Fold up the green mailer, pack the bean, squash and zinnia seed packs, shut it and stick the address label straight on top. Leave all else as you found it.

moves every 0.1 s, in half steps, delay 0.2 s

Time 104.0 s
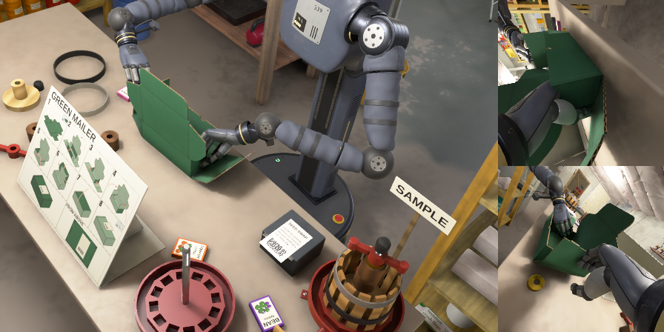C547 R447759567512591460547459422039t515520624i521574626m504574625r488575622l473576609e475733664 L495778514445561443570497429000t514458623i517446625m504446625r488448622l473447608e612751498

R516496472486484498500
R519498466481480497500
R520504462477476496500t500498500i500504500m500502500r500502500l500502500
R518516460473478495500
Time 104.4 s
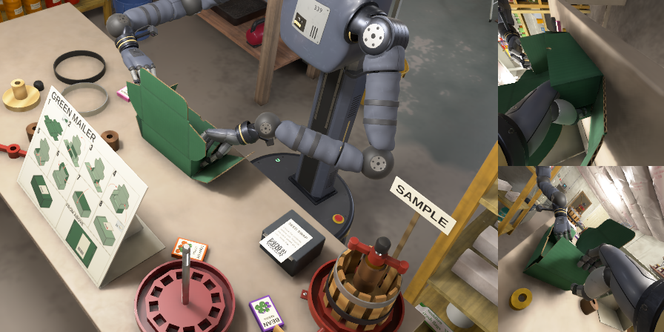C547 R452756560518586452556451433039t515520624i521573625m504574625r488575622l473576609e475736658 L495778514445561443570497429000t514458623i517446625m504447625r488448622l473447608e612751498

R517524465473484495500t500496500i500506500m500503500r500503500l500504500
R514524475486492501500t500496500i500507500m500504500r500504500l500504500
R509518484501500511500m500503500
R507516485508506518500e497496516
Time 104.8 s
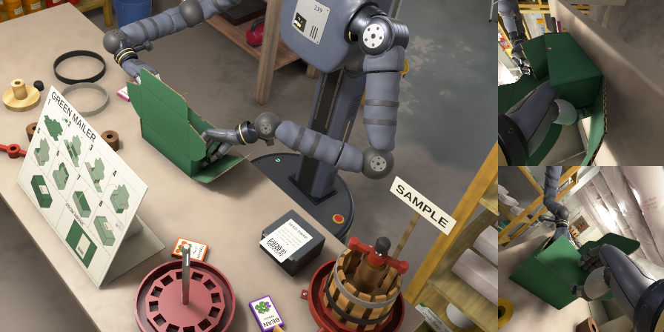C547 R457758552529574440563438454043t515518624i521577625m504576625r488577622l473578609e477741647 L495778514445561444570497429000t514458623i517446625m504446625r488448622l473447608e612751498

R508514488510506516500
R504510493505504510500
hold
Ri501499500
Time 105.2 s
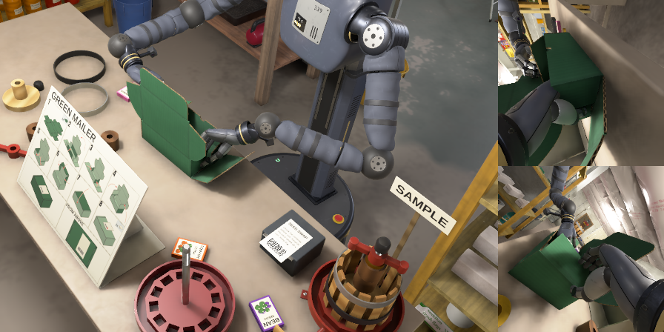C547 R459762549520579442569446451050t515515624i521581625m504579625r488580622l473581609e477741648 L495778514445561443570497429000t514458623i517446625m504446625r488448622l473447608e612751498

hold
R498504496502500501500i500497500m500499500r500499500
R502514494504502511500t501505500i500498500
R505526491506506521500t501510499i500495500m500498500r500498500l500498500
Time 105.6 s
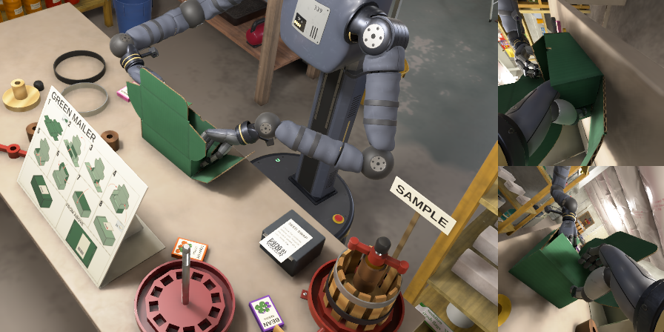C547 R459762549518579442569447450051t515515624i521582625m504579625r488580622l473581609e477741649 L495778514445561443570497429000t514458623i517446625m504446625r488448622l473447608e612751498

R502528491508510525500t501518497i500491499m500496499
R501522493511512528500r500496500l500496500
R504522493511512528500t501507500i500494500m500497500r500496500l500496500
R504524493509510529500t502500500i500498500m500500501r500495500l500496500
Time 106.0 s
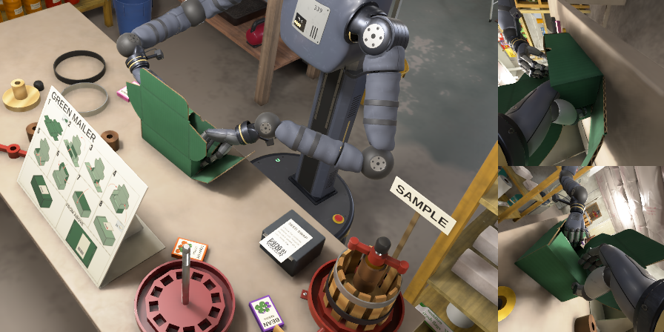C547 R459766548503583445573460444038t514524623i521578625m504576625r488578622l473580609e477741651 L495778514445561443570497429000t514458623i517446625m504447625r488448622l473447608e612751498

R502524494508510525500t502500501i500498500m500499501r500496500l500496500
R500520494506510521500t502502500i500497500m500497500r500496500l500496500
R497516497503510518500t501504500i500498500
R496516499501508517500i500498500r500498500l500498500
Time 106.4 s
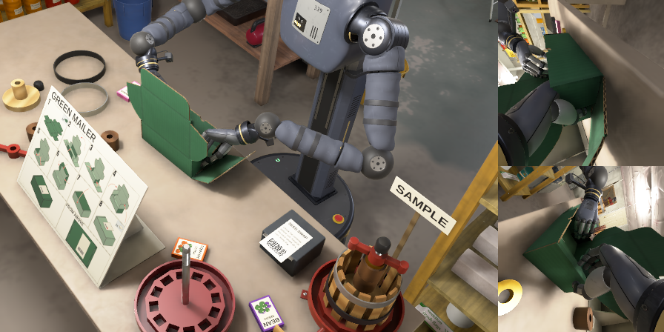C547 R459769548482585450574479437034t514525623i521575625m504574625r488572622l473574609e478740656 L495778514445561443570497429000t514458623i517445626m504447625r488448622l473447608e612751498

R493516499500506516500t500503500i500497500m500498500r500498500l500498500
R493516499498506514500t500503500
R490516499498504511500
R489516501495500509500t501501500
